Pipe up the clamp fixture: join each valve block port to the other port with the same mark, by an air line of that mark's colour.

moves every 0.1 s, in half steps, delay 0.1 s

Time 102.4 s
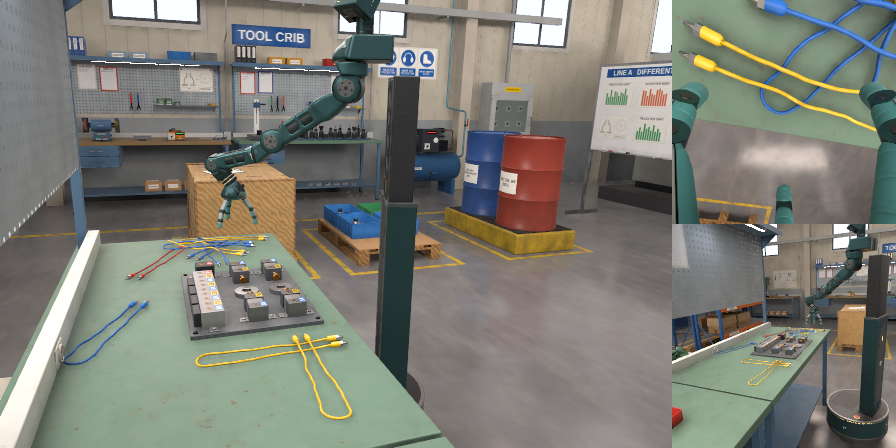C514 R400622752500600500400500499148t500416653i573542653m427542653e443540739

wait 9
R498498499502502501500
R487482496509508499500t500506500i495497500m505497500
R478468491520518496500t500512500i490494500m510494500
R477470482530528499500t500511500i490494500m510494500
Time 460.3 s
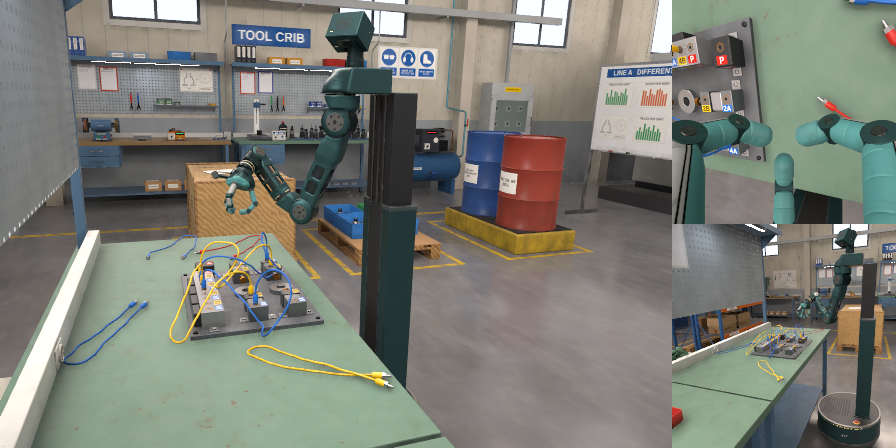C514 R416599680487590458527544585025t500479636i518510637m482510636e474599702

R507600549488502504500
R502612520491502503500
R500608500493502502500
R501586498497500503500
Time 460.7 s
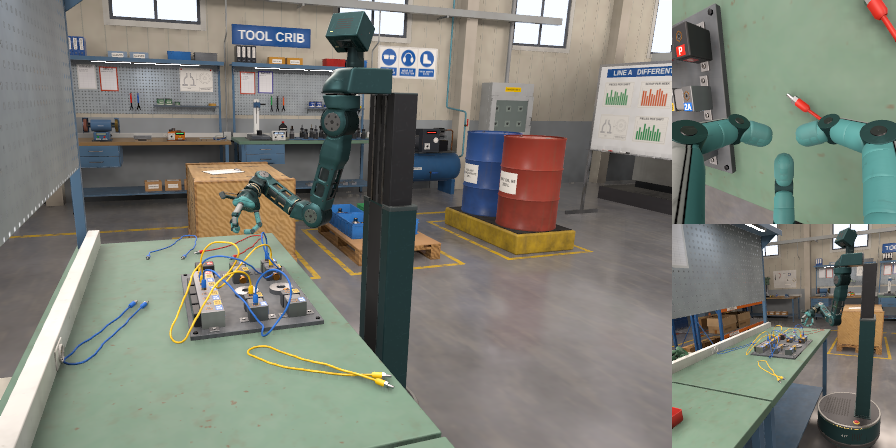C514 R417621688484584449527554580025t500479636i518510637m482510636e485602702

R500556500499500502500
R500526500
hold
hold
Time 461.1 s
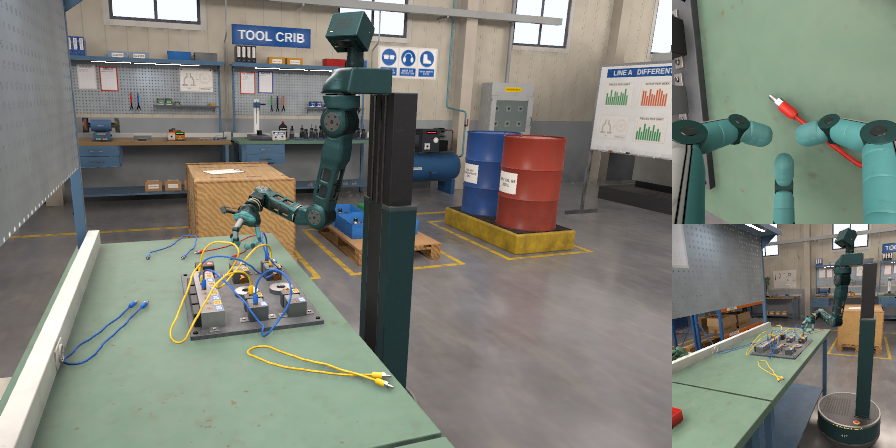C514 R417631688483584448526555579025t500479636i518510637m482510636e489603700

hold
hold
R489508488
R478518478500498500500
R475520473500496500500
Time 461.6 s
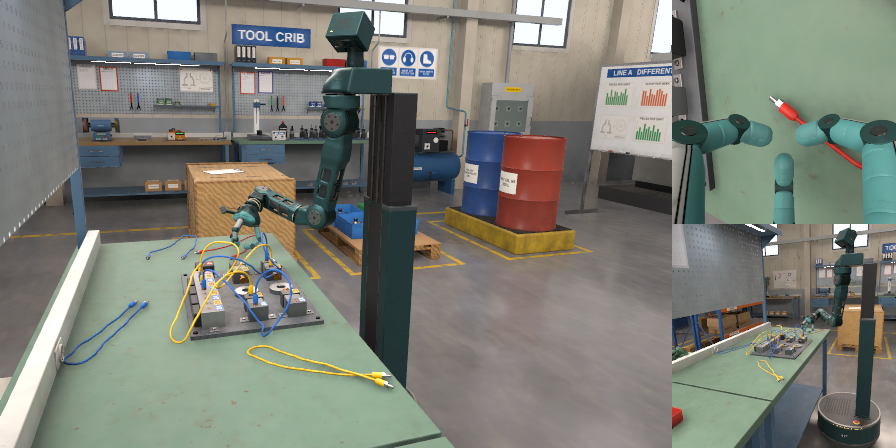C514 R416632687483584448526555579025t500479636i518510637m482510636e489603700

R477520474502496501500
R487520483
R497520497
R502516501
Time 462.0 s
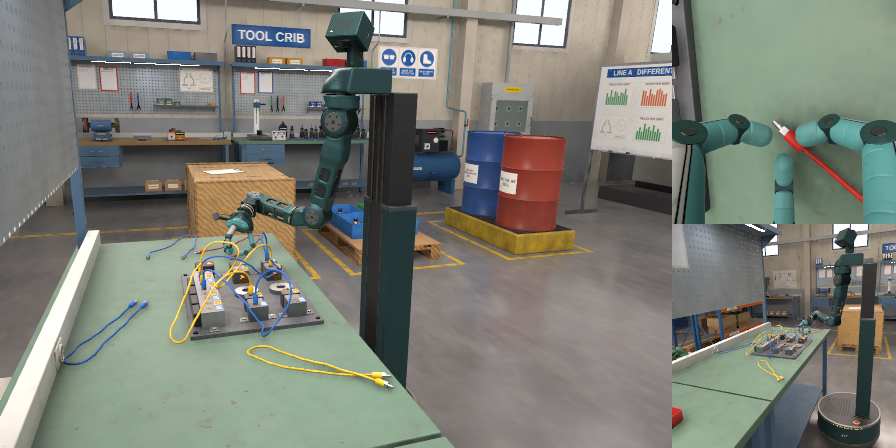C514 R412636682484584448524554581025t500479636i518510637m482510636e486602700

R500510500
hold
hold
R500502500t500502500i497499500m502499500
Rt500505500i496497500m504498500
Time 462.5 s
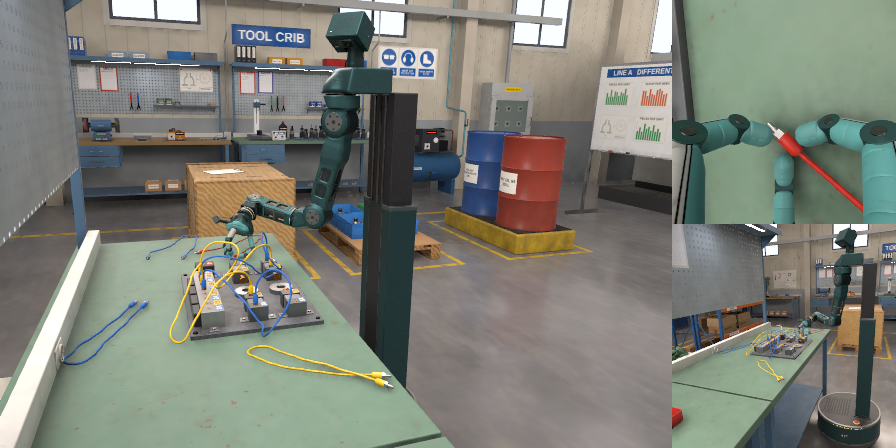C514 R412638682484584448524554581025t500479636i518510637m482510636e486602700

Rm504498500
Rt500504500i495497500m504498500
Rt500504500i495497500m504498500
Rt500504500m504498500
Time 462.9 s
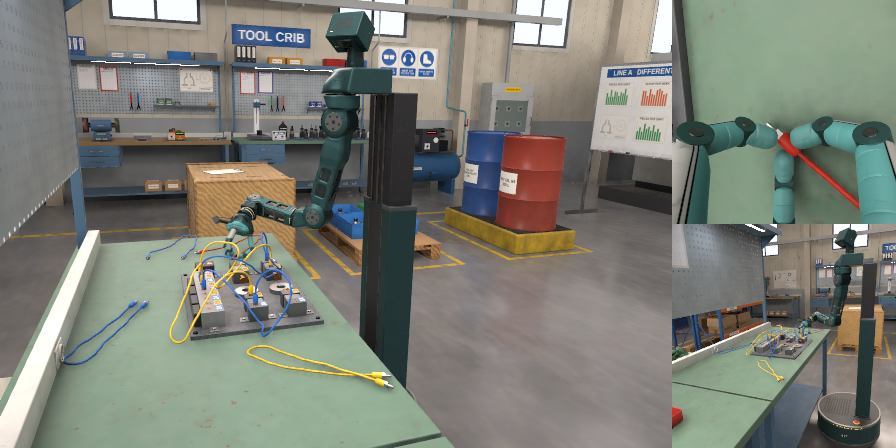C514 R412639682484584448524554581014t500485636i513507637m486508636e486603700

Rt500499500i498499499m501499499
Rt500501498i495497495m505497496
Rt500504496i490494492m509495492
Rt500507495i488493490m512493491
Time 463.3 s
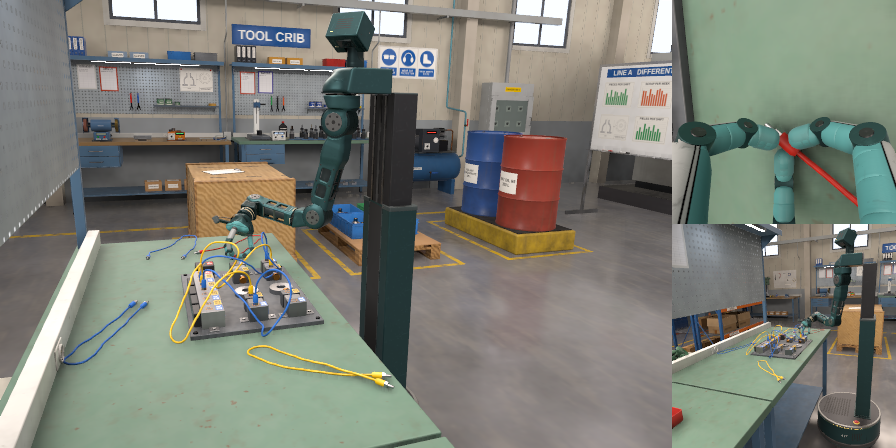C514 R412639682484584448524554581012t500487635i512507637m487508637e486603700

hold
Rt500502499i488493490m512493490
Rt500500501
R500494500t500499502i487493489
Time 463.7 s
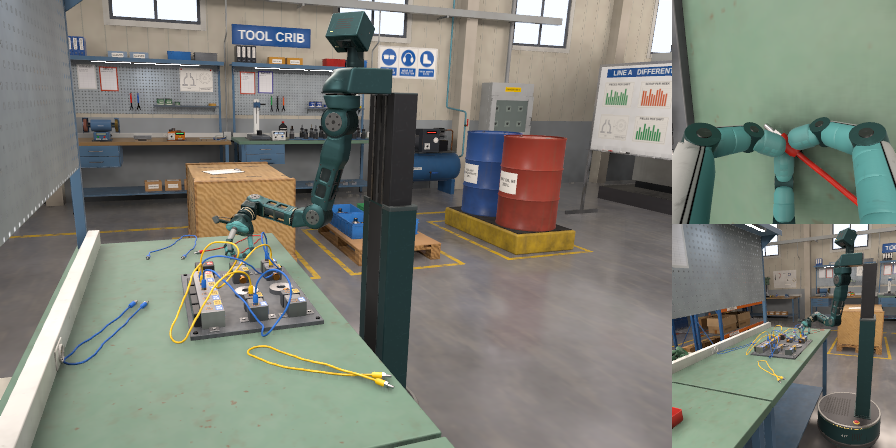C514 R412639682484584448524554581008t500492631i512507637m487508636e486603700

R500488500i487493489
R500478500i487493489m513493490
R500468500t500499502i487494489m513493490
R503450497503498497500i487494489m514494489
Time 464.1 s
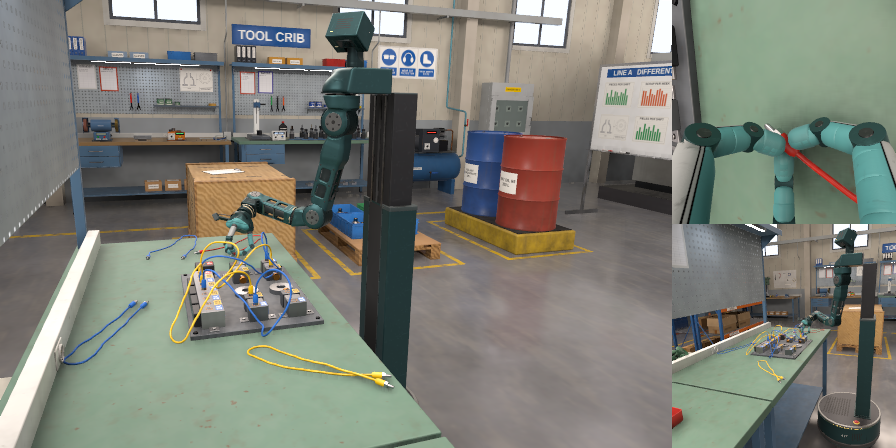C514 R412635682484584448524554581008t500492632i512507637m487508636e486602700

R509434492508496494500i487494489m514494489
R528420473513496492500t500499502i487494489m514494489
R551412454518494491500i486494489m514494490
R561412438517496493500t500498502i486494488m514494489
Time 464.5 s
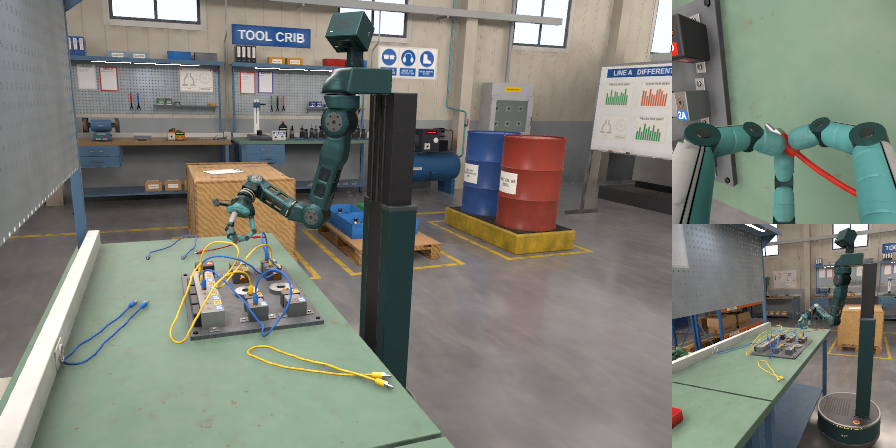C514 R417620678489589455524546585008t500492632i512507637m487508636e485602699

R557414430515498494500i486495488m514494489
R539412427512498496500i486495488m514495489
R515410423512500496500i486495489m514495490
R485418417513502498500i486495489m514495489
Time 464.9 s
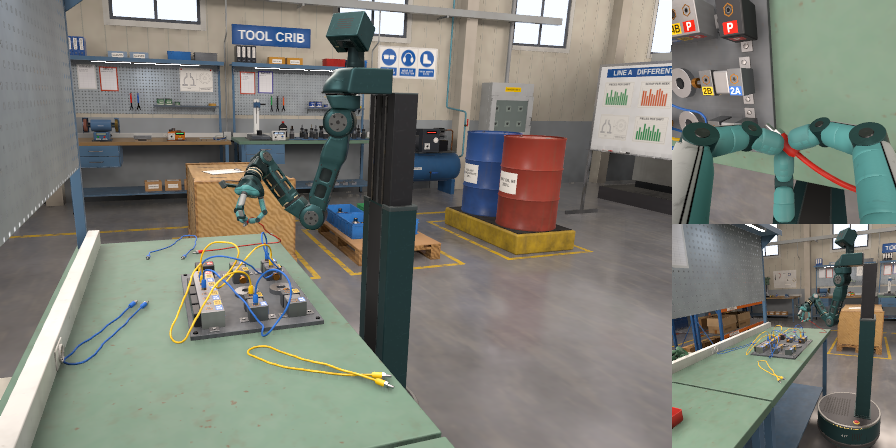C514 R427600663492594466524535591009t500490633i512507637m487508636e482602695

R460434411517502499500i486495489m514495489
R438462406522500497500t500499502i486495489m514495489
R424490405529500495500i486495488m514495489
R420520417539498492500i486495488m514495489
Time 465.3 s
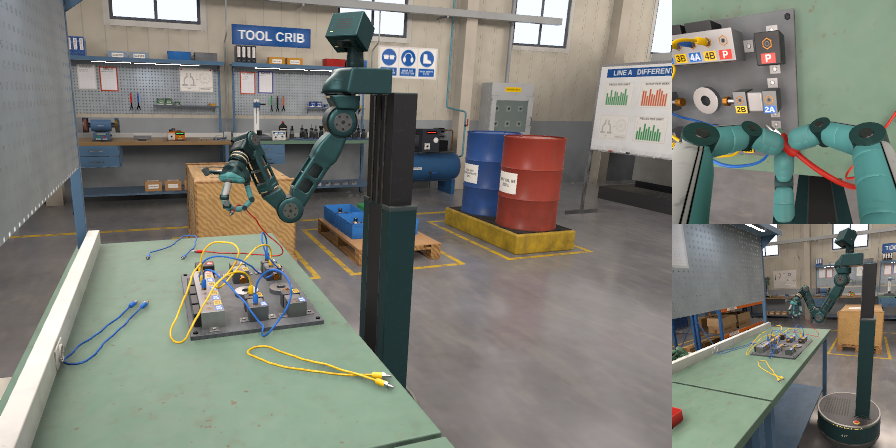C514 R418589644494598481526520595009t500490633i512507637m487508636e462593683

R424544429547496490500i486496488m514495489
R438562444550494489500t500499503i486496489m514495489
R452572459552492488500i486496489m515495489
R465578472551492487500i486496489m515495489
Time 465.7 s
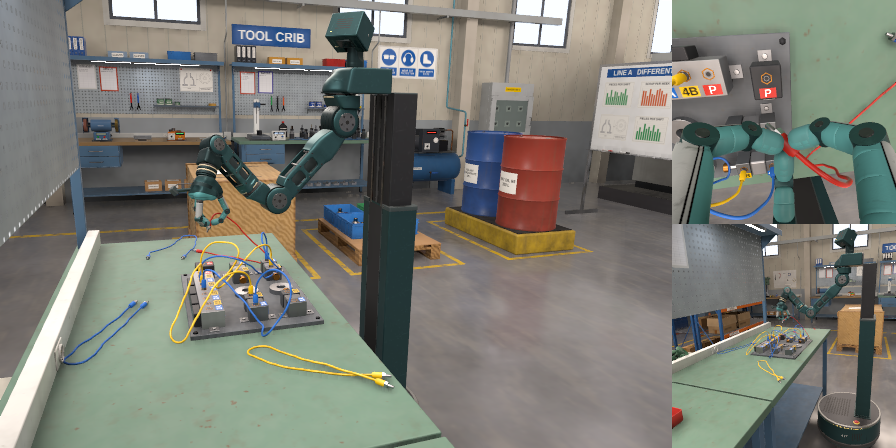C514 R404599630503599517523483596009t500490633i512507636m487508636e452581664

R477582482548492488500i485496488m515495489
R488572492540492492500i485496488m515495489
R496556501531494495500t500499502i485496488m515495489
R501534504518496497500i485496488m515496489
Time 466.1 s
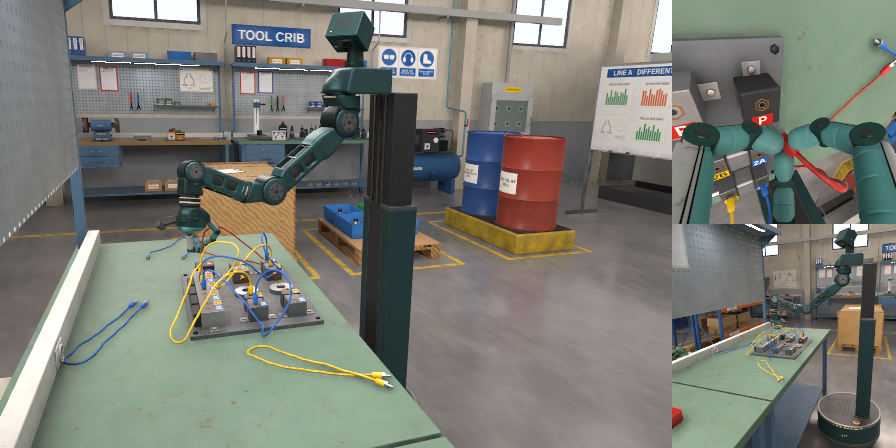C514 R400614627509586549515450585009t500490634i512507636m487508636e449572652

Ri485496488m515496488
R499502502500500500500i485496488m515496488
Rt500498502i485496488m515496488
Ri485496488m515496488
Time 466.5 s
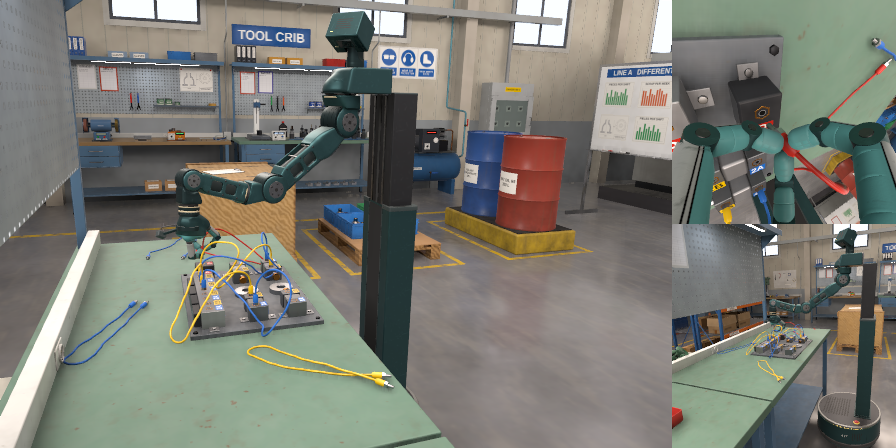C514 R400617627509584554514445582009t500490634i512507636m487508636e449570650

Ri485496488m515496489
Ri485496488m515496489
Rt500500501i485496488m515496489
R502508501501500504500i485496488m515496489
R502518501501500509500i485496488m515496489
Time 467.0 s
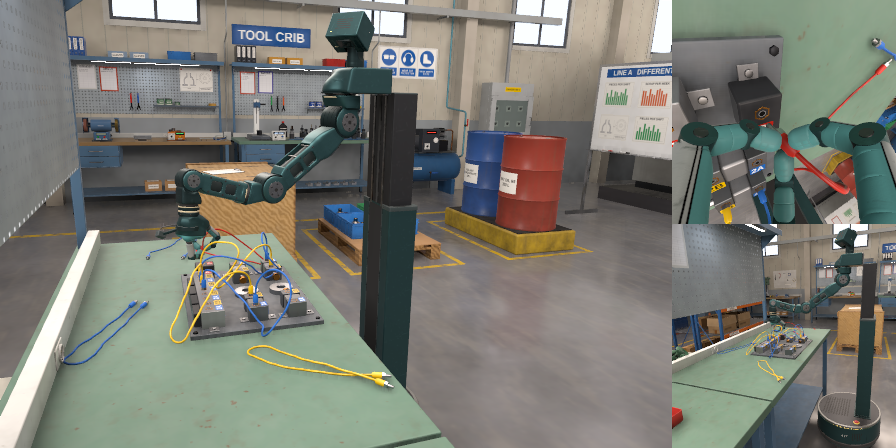C514 R400617627509584554514445583010t500488635i512507636m487508636e449570650

R502522501i485496488m515496489
R500518500i485496488m515496489
R498512499i485496488m515496489
R500510500i485496489m515496489
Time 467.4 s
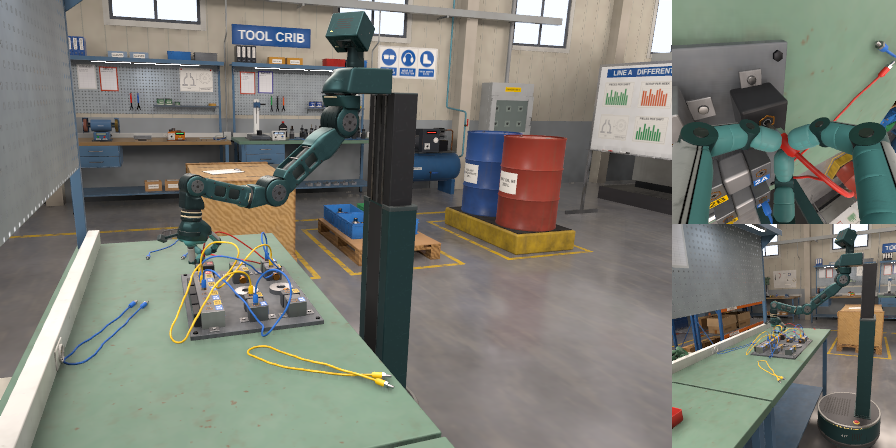C514 R400621628506584554516445582010t500488635i512507636m487508636e451572651

R499506502i485496488m515496489
Ri485496488m515496489
Ri485496488m515496489
Ri485496488m515496489
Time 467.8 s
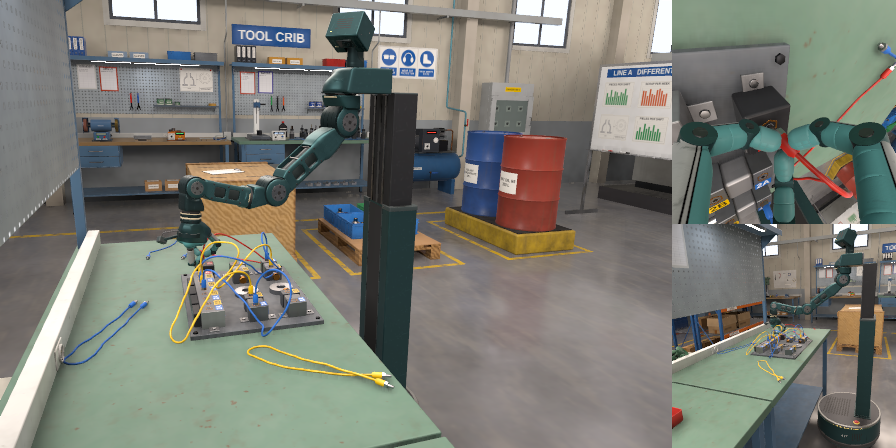C514 R400622627506584554516446582010t500488635i512507636m487507636e451572651

Ri485496488m515496489
Ri485496488m515496489
R500502500497500501500i485496489m515496489
R501502498493498502500i485496489m515496489
R500502494489498503500i485496489m515496489
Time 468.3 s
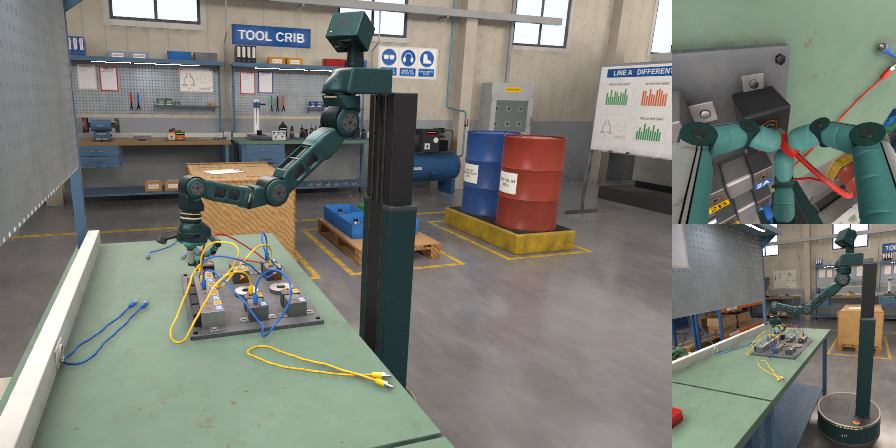C514 R400622627505584554517446583010t500488635i511507636m487507636e451573651

R499504491487500502500i485496488m515496489
R499504491485500501500t500501500i485496489m515496490
R499504489484498503500t500505495i489493491m511493492
R499506491487498500500
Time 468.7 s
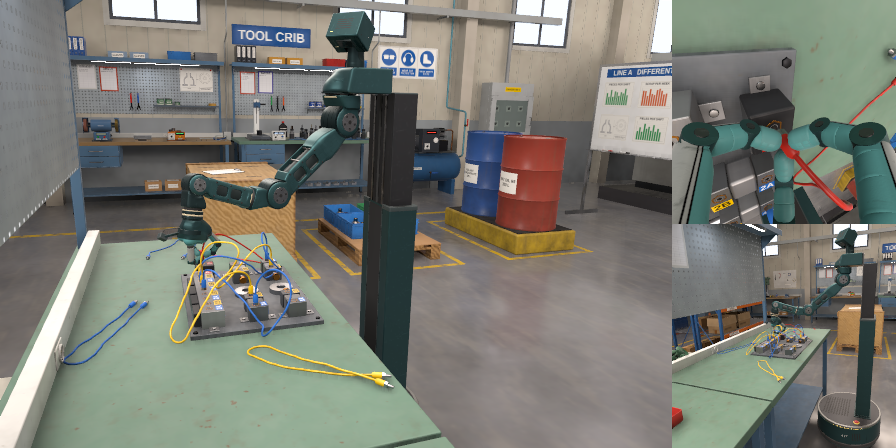C514 R399622626504589545517455587010t500488636i512507636m487507636e452576654

R497506495
Rt500501499
hold
R500500500500500500500
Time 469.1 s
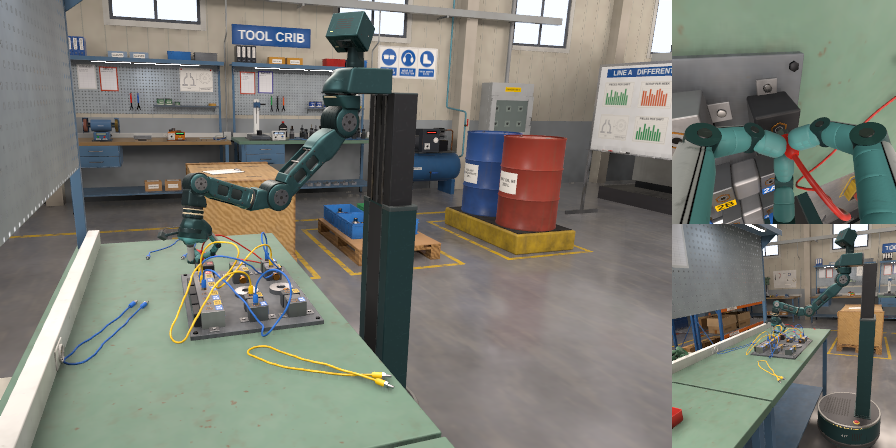C514 R399622625504591541516459590007t500493631i512507636m487507636e452577655

hold
R499500497
hold
Rt500500501
